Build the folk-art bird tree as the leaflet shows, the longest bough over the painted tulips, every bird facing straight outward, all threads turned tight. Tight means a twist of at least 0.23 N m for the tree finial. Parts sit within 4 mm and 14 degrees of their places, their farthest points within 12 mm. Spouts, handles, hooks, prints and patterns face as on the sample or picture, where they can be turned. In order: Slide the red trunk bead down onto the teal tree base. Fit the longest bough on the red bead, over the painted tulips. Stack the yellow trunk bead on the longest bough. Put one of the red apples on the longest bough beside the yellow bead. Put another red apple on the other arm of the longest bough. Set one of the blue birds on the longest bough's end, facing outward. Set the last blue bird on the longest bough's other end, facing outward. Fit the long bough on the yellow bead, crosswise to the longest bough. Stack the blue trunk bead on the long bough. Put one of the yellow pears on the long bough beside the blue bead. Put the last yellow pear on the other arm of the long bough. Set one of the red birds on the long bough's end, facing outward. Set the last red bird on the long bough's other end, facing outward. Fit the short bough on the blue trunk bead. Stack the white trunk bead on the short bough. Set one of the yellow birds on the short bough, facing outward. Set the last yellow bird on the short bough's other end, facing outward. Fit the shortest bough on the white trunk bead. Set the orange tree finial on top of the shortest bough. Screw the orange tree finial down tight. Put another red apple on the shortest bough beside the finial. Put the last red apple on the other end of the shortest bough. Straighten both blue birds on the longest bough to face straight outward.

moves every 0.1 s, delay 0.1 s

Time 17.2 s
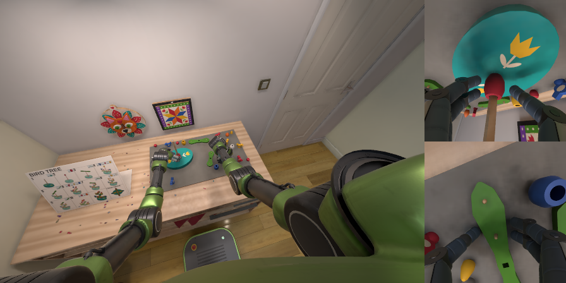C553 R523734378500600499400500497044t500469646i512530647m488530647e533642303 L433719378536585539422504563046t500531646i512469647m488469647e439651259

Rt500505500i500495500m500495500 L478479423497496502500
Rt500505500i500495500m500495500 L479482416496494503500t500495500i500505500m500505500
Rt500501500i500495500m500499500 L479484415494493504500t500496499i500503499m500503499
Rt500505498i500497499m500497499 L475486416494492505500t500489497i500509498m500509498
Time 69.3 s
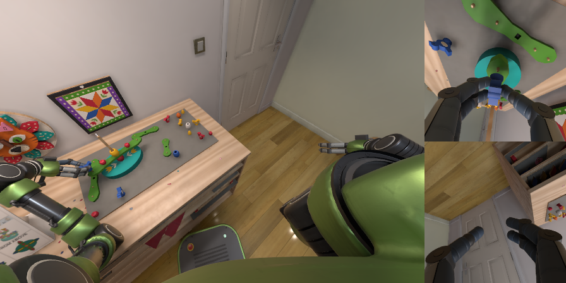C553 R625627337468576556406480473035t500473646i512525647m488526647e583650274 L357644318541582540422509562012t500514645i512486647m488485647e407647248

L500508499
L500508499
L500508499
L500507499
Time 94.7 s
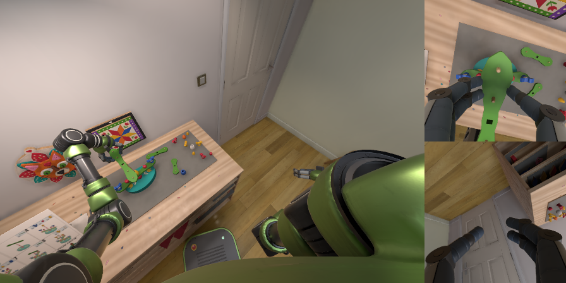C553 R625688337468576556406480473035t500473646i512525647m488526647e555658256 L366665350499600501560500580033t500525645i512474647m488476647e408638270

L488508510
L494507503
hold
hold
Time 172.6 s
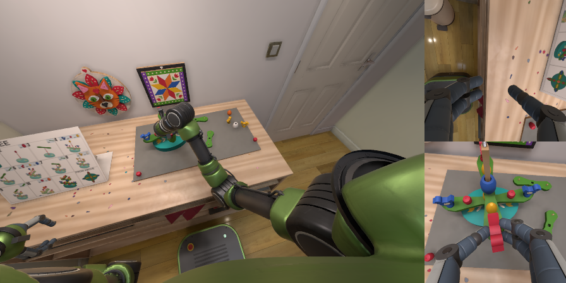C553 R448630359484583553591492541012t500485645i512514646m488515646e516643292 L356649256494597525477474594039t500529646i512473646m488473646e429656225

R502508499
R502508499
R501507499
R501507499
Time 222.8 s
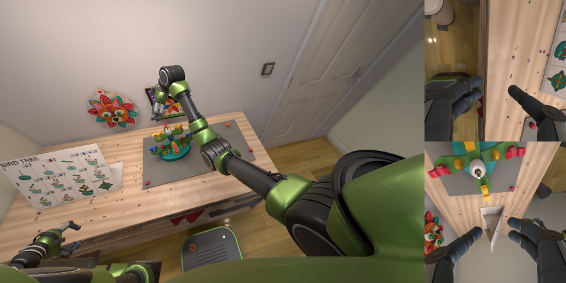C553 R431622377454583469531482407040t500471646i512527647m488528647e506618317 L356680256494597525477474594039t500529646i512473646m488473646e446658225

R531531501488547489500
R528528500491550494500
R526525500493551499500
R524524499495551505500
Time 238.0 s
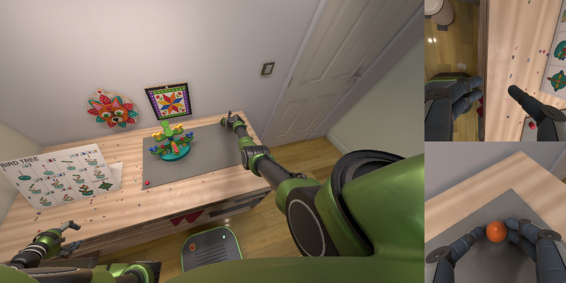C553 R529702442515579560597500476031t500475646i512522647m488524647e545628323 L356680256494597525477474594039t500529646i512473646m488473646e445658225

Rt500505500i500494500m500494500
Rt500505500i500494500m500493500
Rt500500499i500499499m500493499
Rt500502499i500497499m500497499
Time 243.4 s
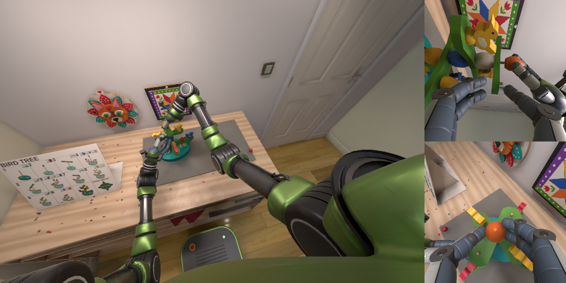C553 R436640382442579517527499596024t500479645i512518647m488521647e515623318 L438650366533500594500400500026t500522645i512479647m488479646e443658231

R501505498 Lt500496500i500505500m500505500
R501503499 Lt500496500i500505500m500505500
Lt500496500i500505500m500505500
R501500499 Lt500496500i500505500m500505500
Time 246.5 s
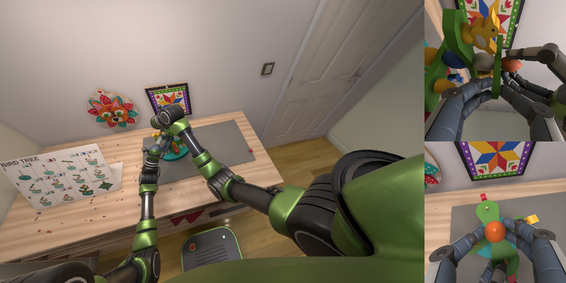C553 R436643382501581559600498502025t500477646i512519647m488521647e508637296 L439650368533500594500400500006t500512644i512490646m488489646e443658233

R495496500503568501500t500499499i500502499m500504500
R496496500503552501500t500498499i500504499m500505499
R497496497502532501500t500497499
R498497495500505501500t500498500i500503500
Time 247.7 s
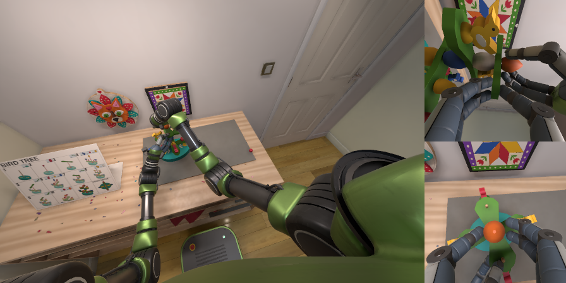C553 R436643382479588542583494555033t500475646i512524646m488524646e510632305 L439650368533500594500400500006t500512644i512490646m488489646e443658232

R503497502491438500500t500501500i500496500m500496500
R503497501493453500500i500495500
R502497500495473500500m500496500
R501498498497504500500t500505499i500499500m500499500
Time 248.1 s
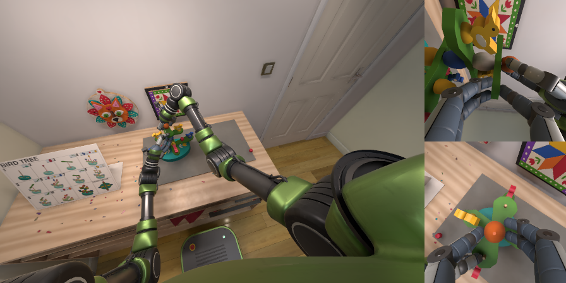C553 R436643382463591522548499587028t500475646i512520646m488521646e510621317 L439650368533500594500400500006t500512644i512490646m488489646e443658232

R500499497499533500500t500509498i500497499m500497499
R498500496500557500500t500511497i500495498m500495498
R498499496500570500500
R497498497500575501500i500495499m500494499
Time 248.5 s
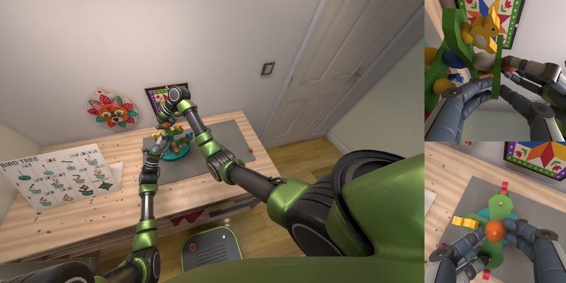C553 R436643382478591535584499555024t500479645i512519646m488520646e510628309 L439650368533500594500400500006t500512644i512490646m488489646e443658232

R497498498501577501500
R496498499501577501500
R496498500502575501500t500506498i500497499m500496499
R497498500502561501500t500502499i500499499m500499499
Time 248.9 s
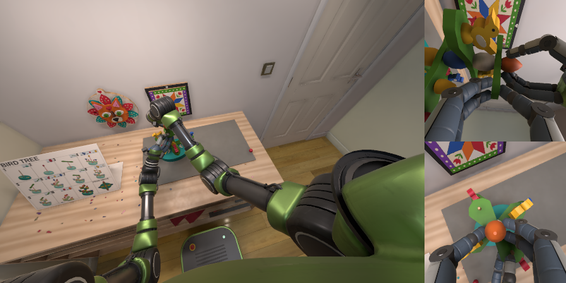C553 R435643382516591537593499463024t500479645i512519646m488520646e502629301 L439650368533500594500400500006t500512644i512490646m488489646e443658232

R498498500502541500500t500499500i500501500m500501500
R501498499502505500500t500498500i500502500m500502500
R503499498501472500500t500497500i500502500m500502500
R506500498500446500500t500498500
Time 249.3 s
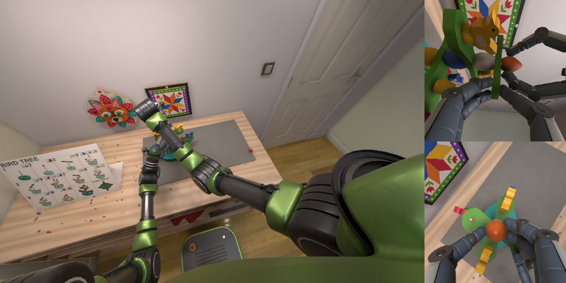C553 R435643382520591536588500452028t500477645i512522646m488522646e499627300 L439650368533500594500400500006t500512644i512490646m488489646e443658232

R507499499500432500500
R506499500500425501500i500501500m500501500
R505499500500422501500 Lt500473485m500525486
R504498501500421501500i500501500
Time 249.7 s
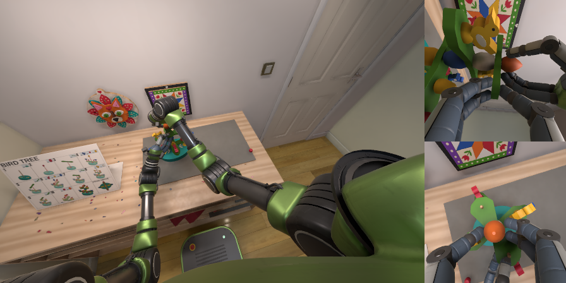C553 R436643382486591539592498538030t500475645i512523646m488523646e508631305 L439650368533500594500400500006t500512644i512490646m488489646e443658232

R504497501500424501500t500499500i500497500m500496500
R503497501499437502500t500502500i500498500m500498500
R503497500498458502500t500505499i500496499m500496499
R501498498498494501500t500504500i500498500m500498500
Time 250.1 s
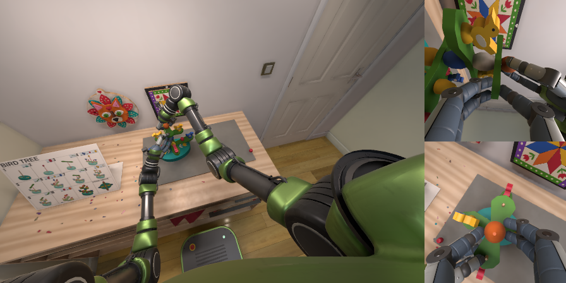C553 R436643382464591523553499585027t500476645i512521646m488521646e510622316 L439650368533500594500400500006t500512644i512490646m488489646e443658232

R500499497499528500500t500501500i500499500m500499500
R499499496500555499500t500503499i500498500m500497500
R498499496500569500500t500507498i500495499m500494499
R497499496501575501500m500494498
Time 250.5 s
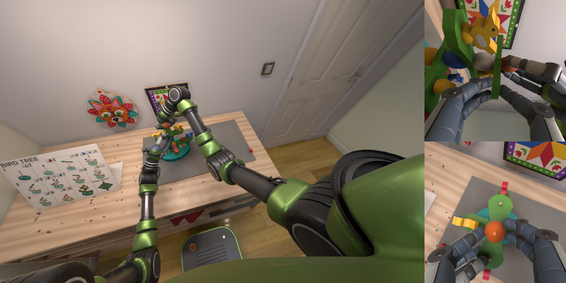C553 R436643382478591535584499555025t500477645i512520646m488519646e510628309 L439650368533500594500400500006t500512644i512490646m488489646e443658232

R496499497501577501500t500508498i500494498m500494498
R496498498501577501500
R496498500501575501500t500506498i500495499m500496499
R496498500502561501500t500502500i500499500m500499500
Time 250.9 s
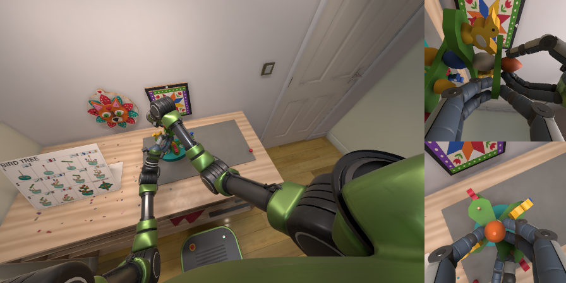C553 R436643382512592538596499472024t500478645i512519646m488519646e502629301 L439650368533500594500400500006t500512644i512490646m488489646e443658232

R497498500502544500500t500499500i500501500m500501500
R499498500502525500500t500497500i500502500m500502500
Ri500502500
hold
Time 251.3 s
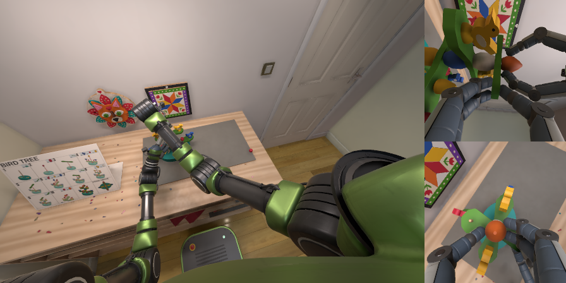C553 R435643382526591533578500438029t500475645i512521647m488521647e496624301 L439650368533500594500400500006t500512644i512490646m488489646e443658232

Rt500501500
hold
Rt500501500
hold
R502499499 Lt500474486i500525486m500526486
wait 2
R504499498500481499500
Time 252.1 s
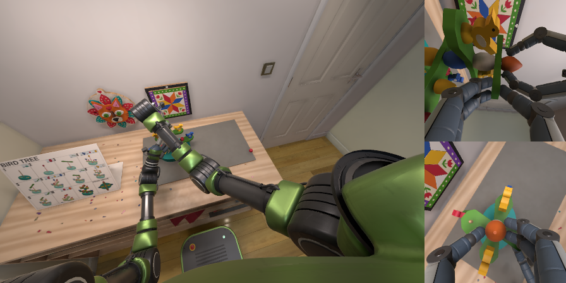C553 R435642382526591533578500437029t500476645i512522647m488521647e496624301 L439650368533500594500400500006t500512644i512490646m488489646e443658232

R505499498500460499500
R507499498500440499500i500501500m500502500
R507499499500430500500
R506499499500425501500
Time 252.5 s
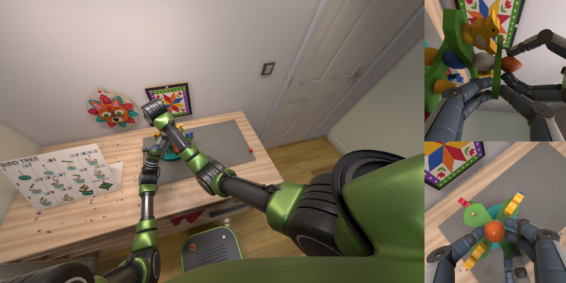C553 R436642382508591541599498486031t500475645i512523647m488523647e504630301 L439650368533500594500400500006t500512644i512490646m488489646e443658232

R505499500500423501500
R504498500499422502500
R504498501499424501500t500499500i500496500m500496500
R504497500499438502500t500502499i500497499m500498499
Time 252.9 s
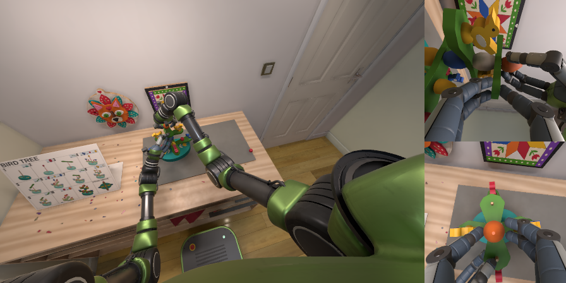C553 R436643382474591533576498566031t500475645i512522647m488523647e510627311 L439650368533500594500400500006t500512644i512490646m488489646e443658232

R503498499499458501500t500506499i500495499m500495499
R502498498499494501500t500509498i500494498m500494498
R500499497499528500500m500495499
R498499496500555500500t500508498i500494498m500496499
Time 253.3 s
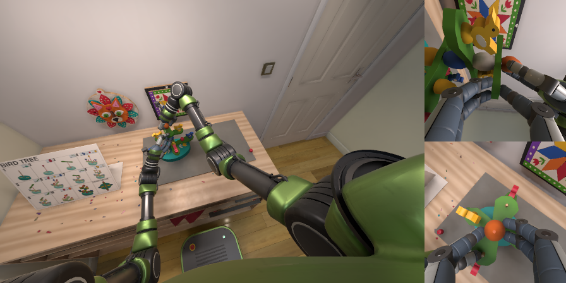C553 R437642381466591525558499581024t500477645i512519646m488519646e511624315 L439650368533500594500400500006t500512644i512490646m488489646e443658232

R498499496500569500500
R497499497500575500500m500496499
R497499498501577501500
R496499499501577501500
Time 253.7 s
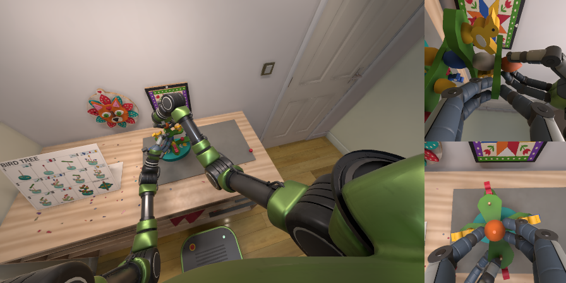C553 R436643382495591541599499515024t500478645i512519646m488518646e507631304 L439650368533500594500400500006t500512644i512490646m488490646e443658232

R496498500502575501500t500505498i500496499m500497499
R497498501502561501500t500502500i500499500m500499500
R499498501502541500500t500499500i500501500m500501500
R501499500502505500500t500498500i500502500m500502500
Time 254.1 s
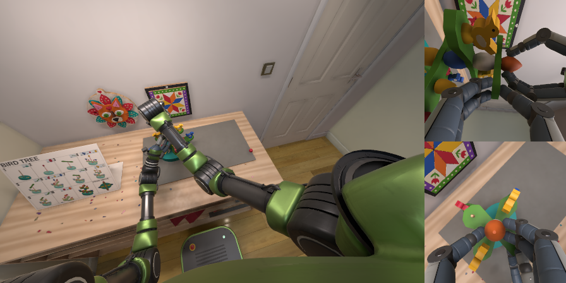C553 R435642382524591534583500444026t500476645i512520646m488519646e498626301 L439650368533500594500400500006t500512644i512490646m488490646e443658232

R504499499501472500500
R506500498500446500500
R507499499500432500500t500501500
R506499499500425500500t500501500i500501500m500502500
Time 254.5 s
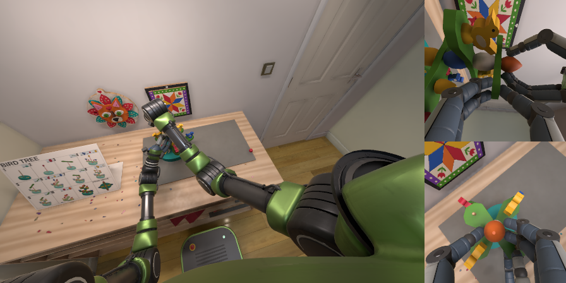C553 R436643382507591541599499485029t500475645i512521646m488520646e504631301 L439650368533500594500400500006t500512644i512490646m488490646e443658232

R505499500500422501500
R504498500500421501500
R504497501499424502500t500499501i500497501m500498501
R503497500499438502500t500502500i500499500m500499500
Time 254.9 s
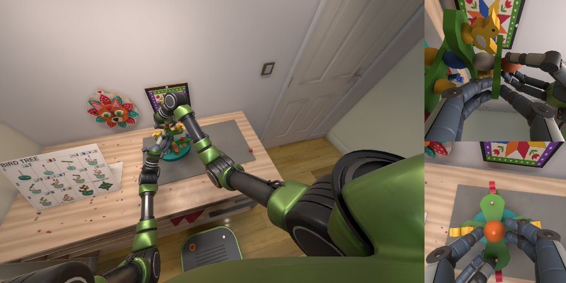C553 R436643382471591530569498573029t500475645i512521647m488521646e510627311 L439650368533500594500400500006t500512644i512490646m488490646e443658232

R503497500499458502500t500505499i500497499m500497500
R501498498499494501500t500510497i500494498m500494498
R500498497499527500500
R498499496500554500500
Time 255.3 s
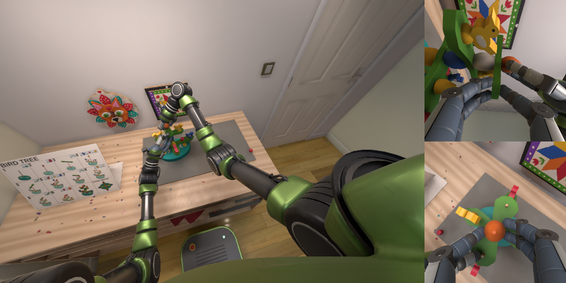C553 R436643382468591528564499576024t500478644i512519646m488519646e511624315 L439650368533500594500400500006t500512644i512490646m488490646e443658232

R498499496500569500500i500495499m500496499
R497498496500575501500 Lt500474487m500526485
R497498497501577501500
R496498499501577501500
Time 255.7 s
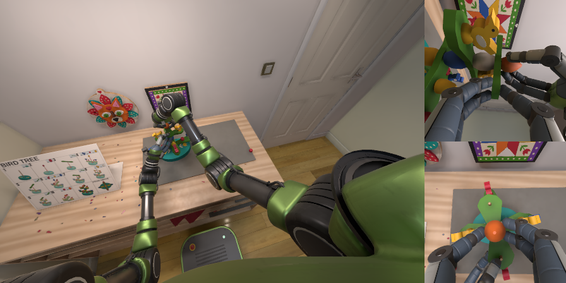C553 R436643382495591541599499515024t500478644i512519646m488518645e507631304 L439650368533500594500400500006t500512644i512490646m488490646e443658232

R496498500502575501500t500505499i500496499m500497500
R497498500502561501500t500502500i500499500m500499500
R498498500502541500500t500499500i500501500m500501500
R501498499501505500500t500498500i500502500m500502500
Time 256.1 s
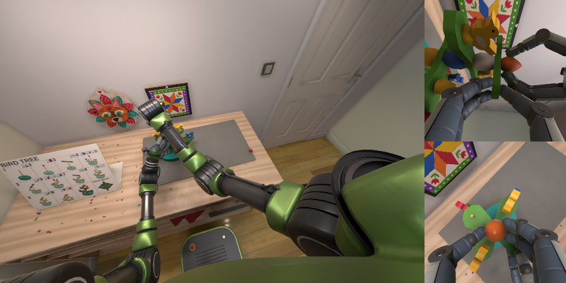C553 R436643382523591535584499446025t500477645i512520646m488519646e498626301 L439650368533500594500400500006t500512644i512490646m488490646e443658232

R503499498501472500500
R506500498500446500500
R507499499500432500500t500501500
R506499500500425501500i500501500m500501500
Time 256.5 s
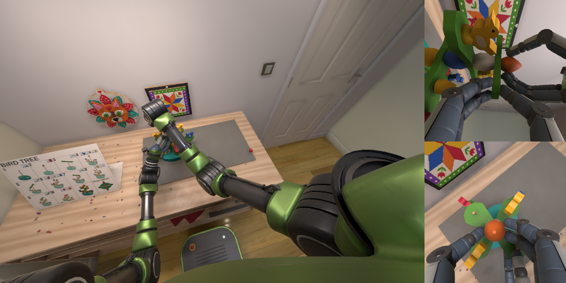C553 R436643382508591541599499485028t500475645i512521646m488521646e504631301 L439650368533500594500400500006t500512644i512490646m488490646e443658232

R505499500500422501500
R504498501500421502500
R504497501500424502500t500499500i500497500m500498500
R504497501499438502500t500502500i500498500m500498500
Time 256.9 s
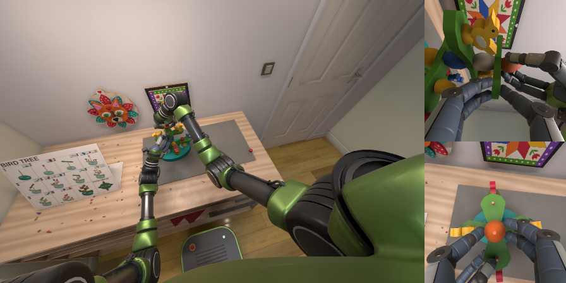C553 R436643382474591533576498565028t500476645i512522646m488521646e510627311 L439650368533500594500400500006t500512644i512490646m488490646e443658232

R503497499499458501500t500505499i500496499m500496499
R501498498499494501500t500509498i500495499m500495499
R499499497499527500500t500507498i500496499
R498499496500554500500t500507498i500495499m500495499
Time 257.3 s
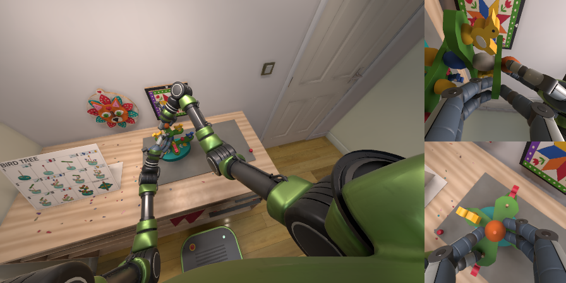C553 R436643382466591525559499581025t500478645i512519646m488520646e511624315 L439650368533500594500400500006t500512644i512490646m488490646e443658232

R498499496500569500500t500507498m500493498
R497499496500575500500i500495498
R497499497500577501500
R496499499501577501500t500508498
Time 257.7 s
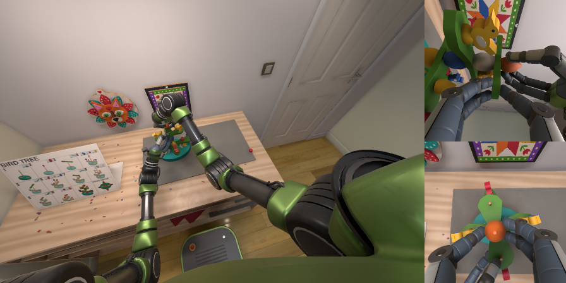C553 R436643382495591541599499515024t500478645i512519646m488519646e507631304 L439650368533500594500400500006t500512644i512490646m488490646e443658232

R496498500502575501500t500506498i500496499m500495498
R497498500502561500500t500502500i500499500m500499500
R498498500502544500500t500499500i500501500m500501500
R499498499502525500500t500498500i500502500m500502500
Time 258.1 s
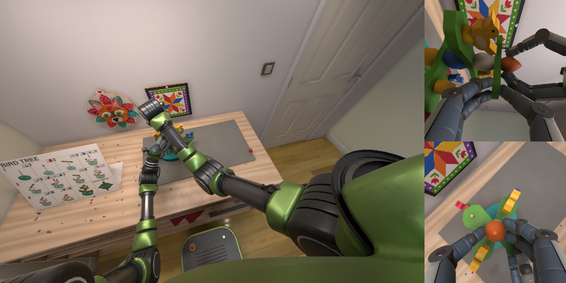C553 R436643382523591534584499446026t500477645i512520646m488520646e498626301 L439650368533500594500400500006t500512644i512490646m488490646e443658232

Rt500498500i500502500m500502500
hold
Rt500500499
R502499500t500501500
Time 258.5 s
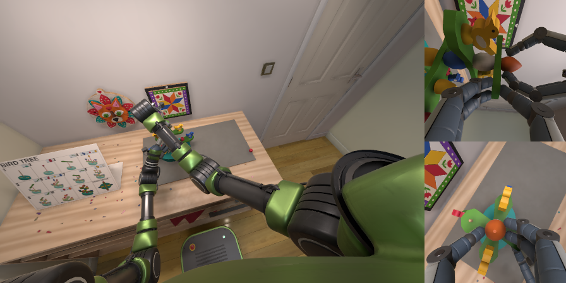C553 R435642382527591533578500437029t500476645i512522646m488522646e496624301 L439650368533500594500400500006t500512644i512490646m488490646e443658232

hold
R503499500500490500500
R504500499500471500500
R505500499499451500500
R506500499499436500500
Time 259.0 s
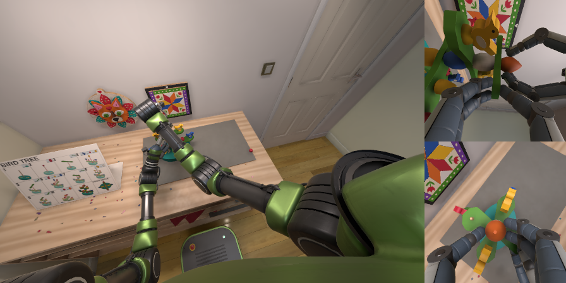C553 R436643382518591538591499458028t500476645i512522646m488522646e500628300 L439650368533500594500400500006t500512644i512490646m488490646e443658232

R506499500500428501500
R506499500500424501500
R505498500500422502500
R505498501499421501500
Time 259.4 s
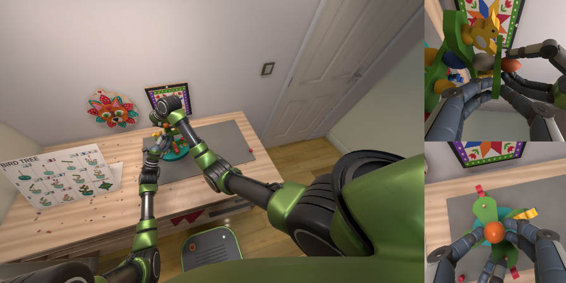C553 R436643382481591538588498548029t500476645i512522646m488522646e509630306 L439650368533500594500400500006t500512644i512490646m488490646e443658232

R504497501499430502500
R503497501499446502500t500505499i500497500m500497500
R502498499499476501500t500508498i500495499m500494499
R501498498499512500500t500508497i500494498
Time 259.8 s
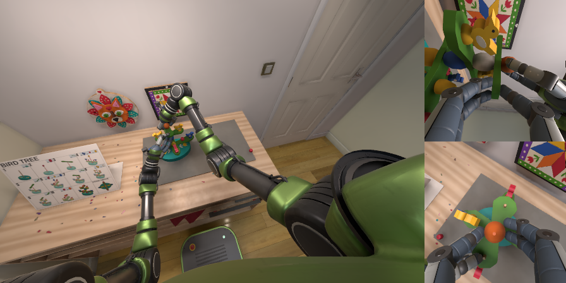C553 R436643382463590522551499586026t500477645i512520646m488520646e510622316 L439650368533500594500400500006t500512644i512490646m488490646e443658232

R500499496499543499500t500509497i500494498m500495498
R499499496500563500500i500495499m500495499
R498499496500573500500
R497498497501577501500m500495499
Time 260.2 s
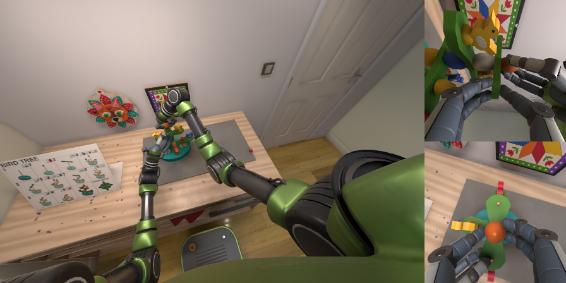C553 R436643382482591537589499546024t500478645i512518646m488519646e510629308 L439650368533500594500400500006t500512644i512490646m488490646e443658232

R496498498501578501500
R496499499501578501500
R496498499502569501500t500504499i500498499m500498499
R497498500502554501500t500499500i500499500m500499500
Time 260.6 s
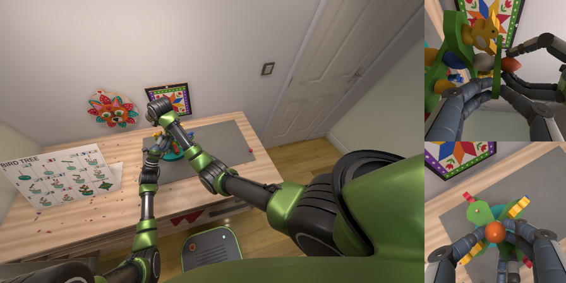C553 R436643382519591536590499456025t500477645i512519646m488520646e501628301 L439650368533500594500400500006t500512644i512490646m488490646e443658232

R499498499502524501500t500498500i500501500m500501500
R501499499501489501500t500498500i500502500m500502500
R504500498501458500500
R506500498501438500500
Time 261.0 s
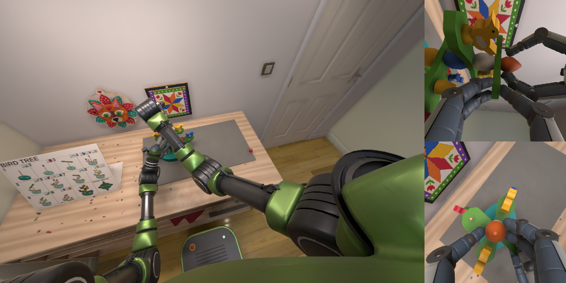C553 R436643382515591539594499466029t500475645i512521646m488522646e500628301 L439650368533500594500400500006t500512644i512490646m488490646e443658232

R506499499501428501500t500501500
R506498500500423501500i500502500m500502500
R505498501500422501500t500501500
R504498501499421501500
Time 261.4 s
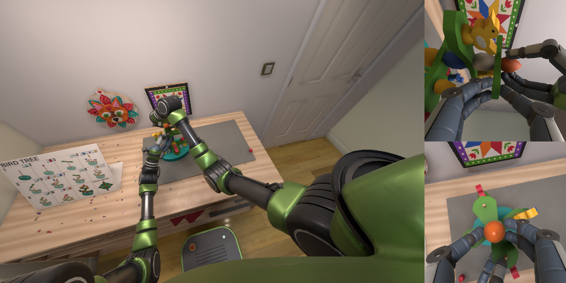C553 R436643382486591539593498538030t500475645i512522646m488523646e509631306 L439650368533500594500400500006t500512644i512490646m488490646e443658232

R504497501499430502500i500499500m500499500
R503497500499446502500t500504499i500496499m500496499
R502497499499476501500t500507498i500494499m500494499
R500498498499512500500t500507498i500494499m500494499
